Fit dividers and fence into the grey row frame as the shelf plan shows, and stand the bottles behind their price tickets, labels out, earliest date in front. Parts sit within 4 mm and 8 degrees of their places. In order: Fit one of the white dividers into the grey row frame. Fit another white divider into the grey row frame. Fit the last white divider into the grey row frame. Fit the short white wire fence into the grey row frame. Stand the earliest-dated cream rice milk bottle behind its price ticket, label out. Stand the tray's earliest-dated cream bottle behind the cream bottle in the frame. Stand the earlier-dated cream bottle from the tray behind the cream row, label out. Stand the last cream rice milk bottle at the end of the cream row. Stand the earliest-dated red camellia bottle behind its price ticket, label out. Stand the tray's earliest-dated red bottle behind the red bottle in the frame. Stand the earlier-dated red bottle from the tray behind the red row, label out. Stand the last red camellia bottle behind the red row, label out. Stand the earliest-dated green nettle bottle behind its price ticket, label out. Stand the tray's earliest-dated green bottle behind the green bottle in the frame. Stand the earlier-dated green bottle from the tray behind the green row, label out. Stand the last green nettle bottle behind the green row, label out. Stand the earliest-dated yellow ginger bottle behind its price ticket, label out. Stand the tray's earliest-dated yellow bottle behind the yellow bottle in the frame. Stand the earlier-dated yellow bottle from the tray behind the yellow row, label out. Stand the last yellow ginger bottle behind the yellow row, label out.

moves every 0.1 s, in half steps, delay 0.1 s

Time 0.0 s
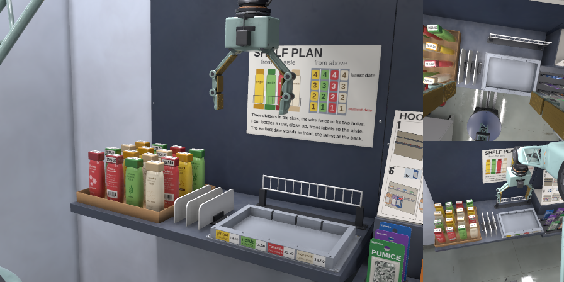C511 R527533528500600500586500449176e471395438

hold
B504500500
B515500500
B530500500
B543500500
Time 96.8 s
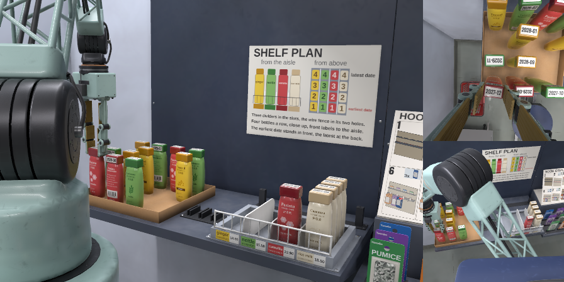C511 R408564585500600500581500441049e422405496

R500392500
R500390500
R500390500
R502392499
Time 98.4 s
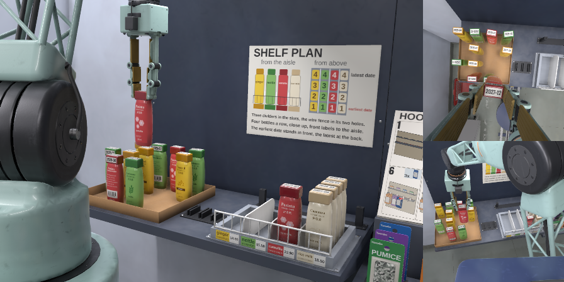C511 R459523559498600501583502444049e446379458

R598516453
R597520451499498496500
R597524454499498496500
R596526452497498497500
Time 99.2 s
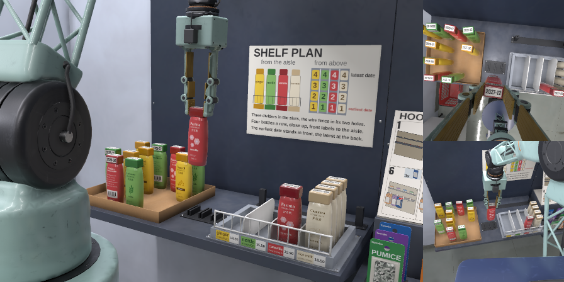C511 R501534539499600501584502446049e464378451

R596528452497498497500
R597528451497496497500
R597526454
R595526455
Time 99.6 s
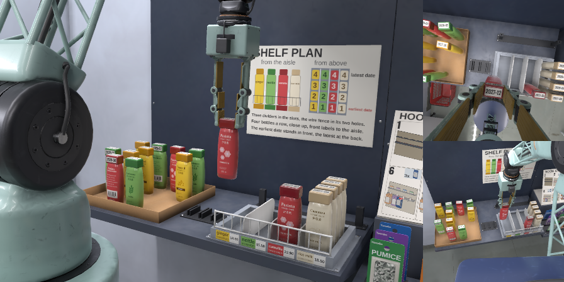C511 R521540528498600501585502448049e474379450

R597528454
R597528454
R598526453
R597526454
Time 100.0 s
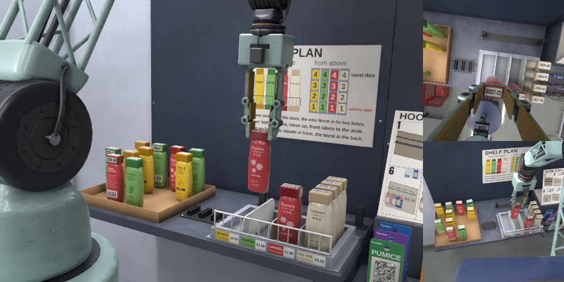C511 R540545519498600500585502448049e486382449

R589526457
R578524462
R557516471
R536510484
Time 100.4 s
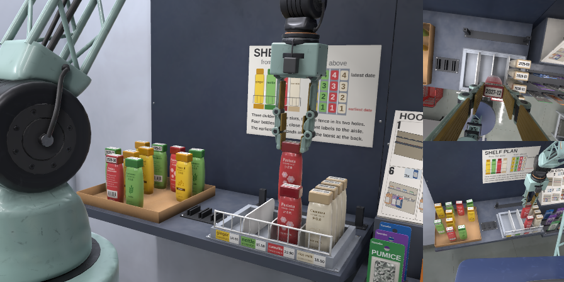C511 R557550510498600500585502448049e496386448

R516504494
R507500499
R501498502
hold
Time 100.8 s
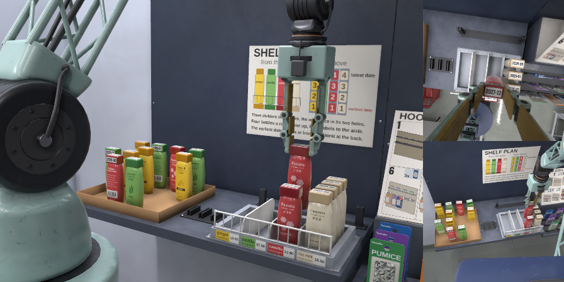C511 R558550510500600500585500448049e497386448

R500502500
R499518498
R495540497
R495564494
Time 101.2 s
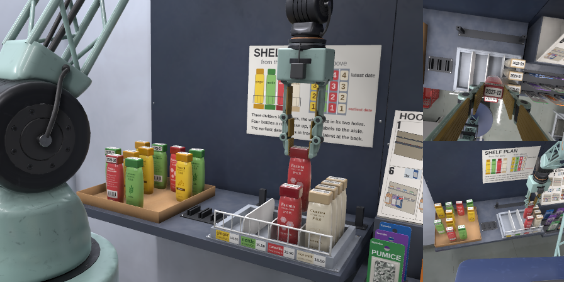C511 R558555509500600500585500448049e499387449

R494580489
R495574491
R495558494
R499536498
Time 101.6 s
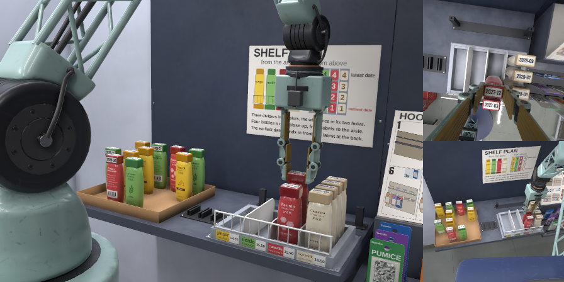C511 R557572508500600500585500448049e505393456

R500524500500498500510
R499510498500498500506
hold
hold
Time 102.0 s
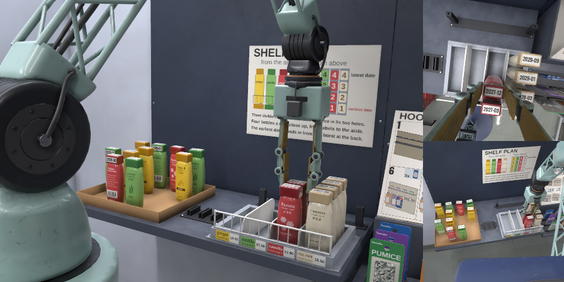C511 R557574507500600500586500449058e507395457

hold
hold
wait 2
R500484500
R498468504
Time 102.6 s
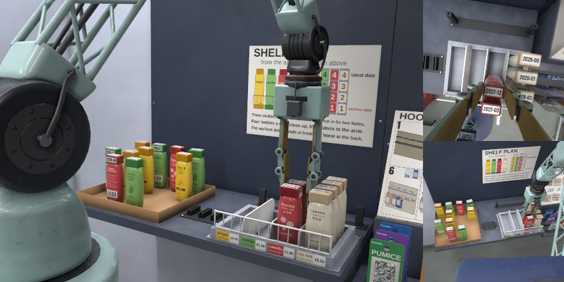C511 R557572508500600500586500449055e506394456

R484458518
R469462538500502500500
R452476561
R439488576500502500507
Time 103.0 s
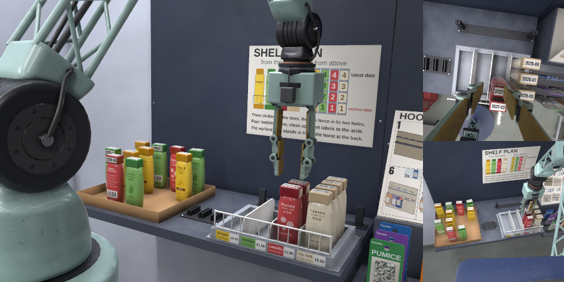C511 R551565515501600500585500448055e499391457

R432498584
R431500583501502502500
R434500583
R434502583503504503500
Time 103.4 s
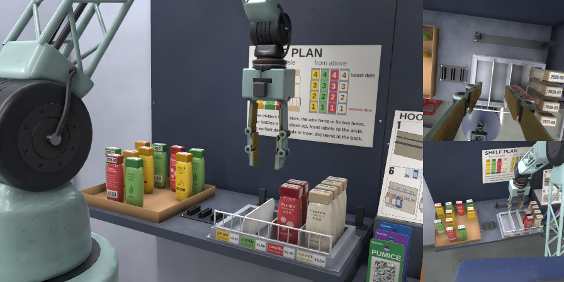C511 R534564536501600499584499446062e491393467

R434502583
R434502583503502503500
R434500583503502503500
R434502583504504502500
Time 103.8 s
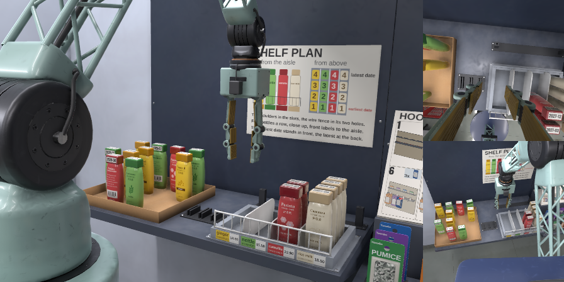C511 R521564552501600499583499444062e483397477

R434502583
R432500584503502503500
R434502583501502502500
R434502583503502500500
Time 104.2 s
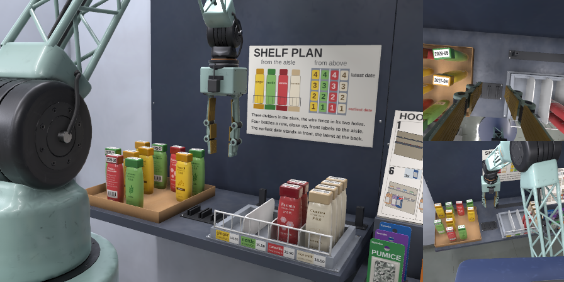C511 R505565572501600498582498442062e475402488

R432500584504504502500
R435502585
R435502585504502502500
R434502583504502502500
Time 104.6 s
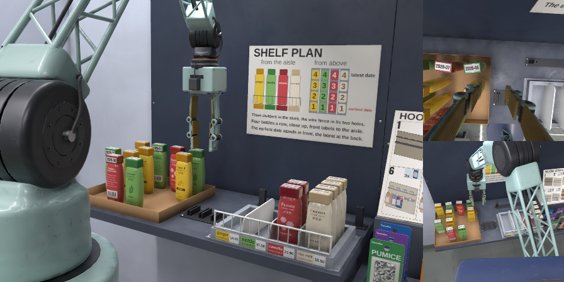C511 R490564590501600498580499441062e467409498

R434500583
R435502582504502502500
R439502576
R447502567
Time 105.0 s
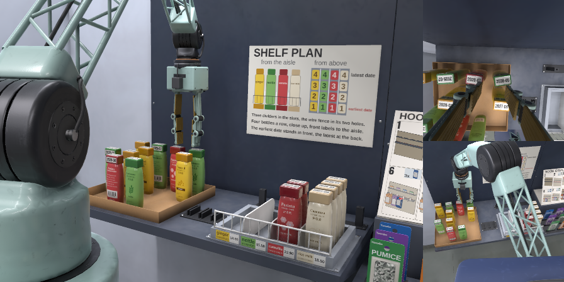C511 R478565606501600499580499439062e460418508

R463502549
R477500529
R492500512
hold
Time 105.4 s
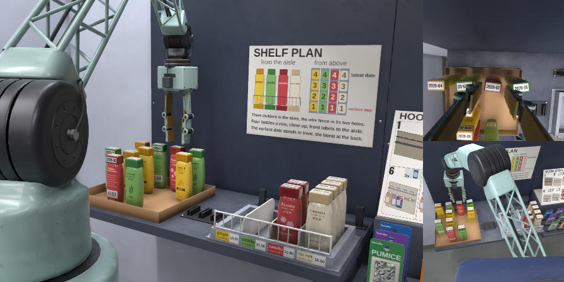C511 R472565613500600499580499440062e456422512

hold
hold
R503514500
R503530500
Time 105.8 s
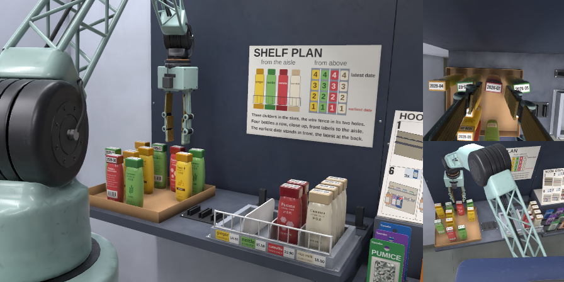C511 R472566613500600500580500440062e457422512

R501542502
R500538500500500500497
R500524500
R500512500
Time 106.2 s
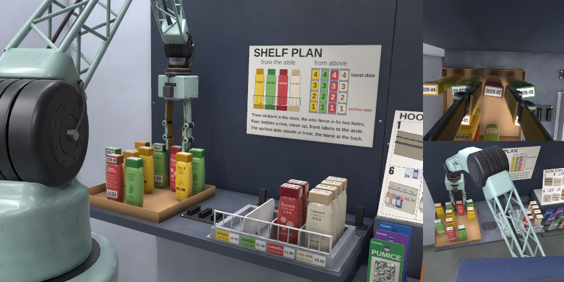C511 R472573613500600500580500440061e457425515

hold
hold
hold
R500500500500500500486
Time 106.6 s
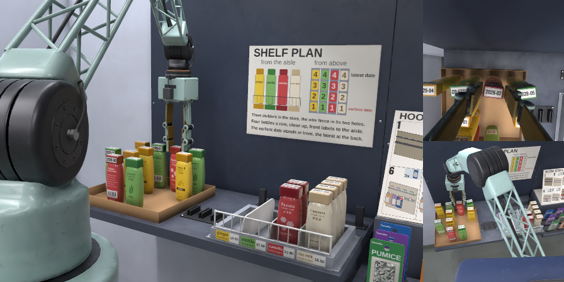C511 R472574613500600500580500440056e457425515

R500500500
hold
hold
R500500500500500500493
R500500500500500500504
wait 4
R500484500
R500464500
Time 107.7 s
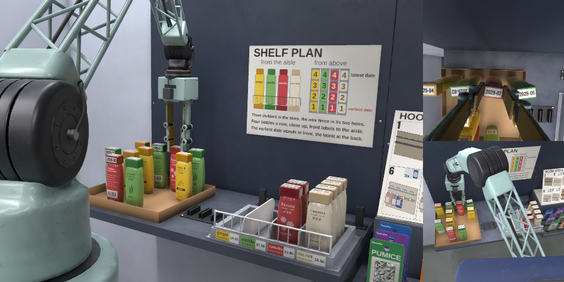C511 R472573613500600500580500440049e457425514

R500432500
R500410500
R500394497
R500390500
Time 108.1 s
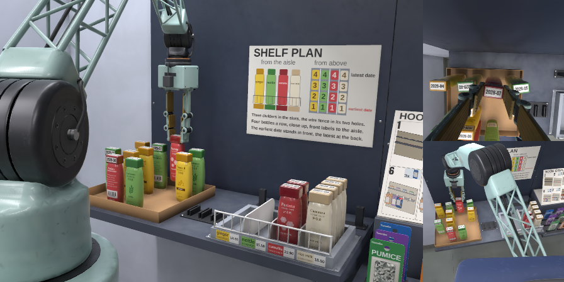C511 R472555613500600501580500440049e456417508

R500390500
R502390499
R509396492
R520408481
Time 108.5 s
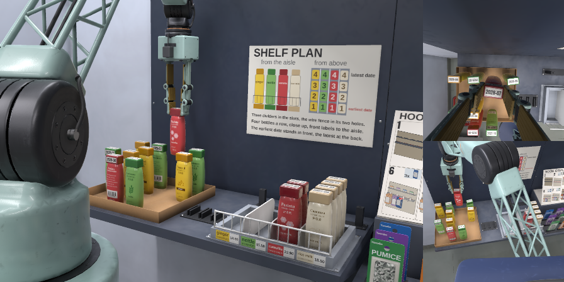C511 R473531612500600500580500440049e456410501

R542436460
R561464439500498500500
R572486427
R576494422497498500500
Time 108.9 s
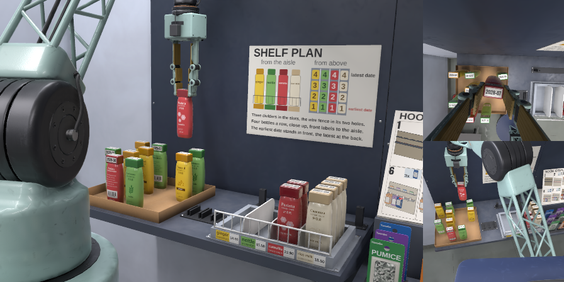C511 R483522603500600501580501440049e461400490

R577502421497496500500
R577508421496496498500
R577512424496496498500
R575518425
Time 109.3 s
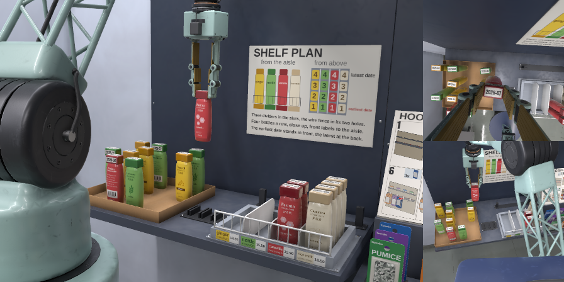C511 R501524583499600501582501443049e468394479

R575524425496498498500
R575530425499496498500
R574530426499496498500
R573528425496496498500
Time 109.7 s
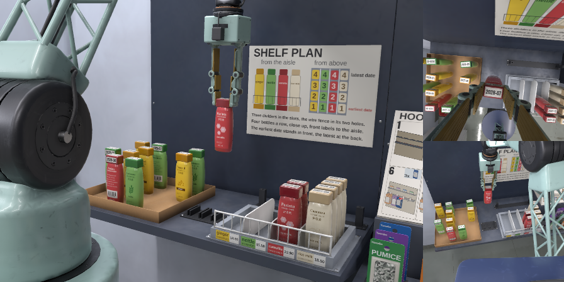C511 R518530567499600501583502445049e476390470

R573530425496496498500
R574532426
R574530426499498498500
R574530426497496497500
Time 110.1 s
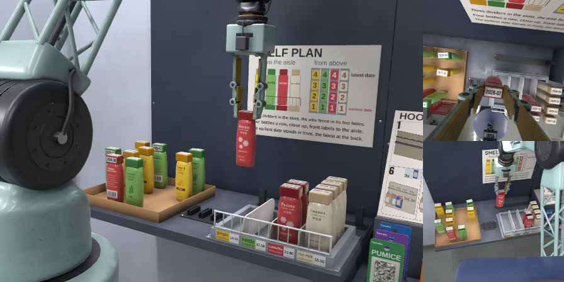C511 R534537550499600501585502447049e484389464

R573530425
R574530426
R574530423
R574530426
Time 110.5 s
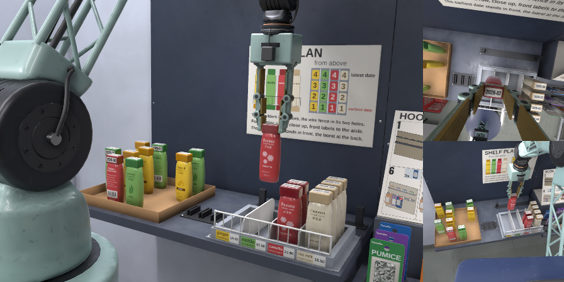C511 R548543536499600501585501448049e493389458

R568528431
R560524440
R542518457
R527512473
